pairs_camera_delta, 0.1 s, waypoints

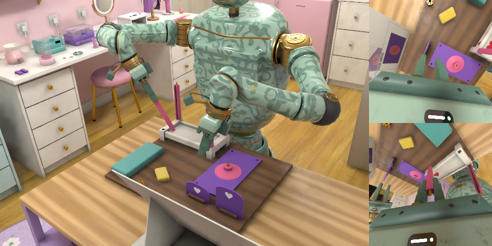R -104 -86 1171, 48 80 37, -24 -28 93, 15. L 57 74 995, -24 82 52, 43 -38 82, 24. Base. Camera 1501, -5 -87 -49

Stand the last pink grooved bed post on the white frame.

R: position x=+4 y=-8 z=+23 rotation rx=-2.2 ry=-9.1 rz=+2.0 grip=-15 | L: position x=+34 y=+40 z=-27 rotation rx=-2.5 ry=+8.6 rz=-4.8 | base forward=+0 left=+0 turn_left=+0.0
